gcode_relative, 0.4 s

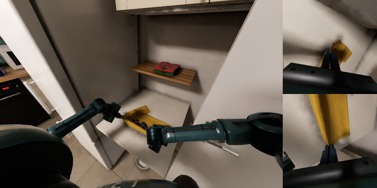R 408 39 933, 49 -9 -87, 85 -15 50, 3. L 464 339 933, 49 -10 -86, 85 -15 50, 4. Base. Head 22 36. Camera 110 33 1444, 75 30 -59, 38 -93 0

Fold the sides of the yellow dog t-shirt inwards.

T1 G91 G1 X-21.2 Y3.2 Z-14.8 A0.0 B0.0 C0.0 S0.0
T2 G91 G1 X-20.9 Y4.2 Z-15.2 A0.0 B0.0 C0.0 S6.6
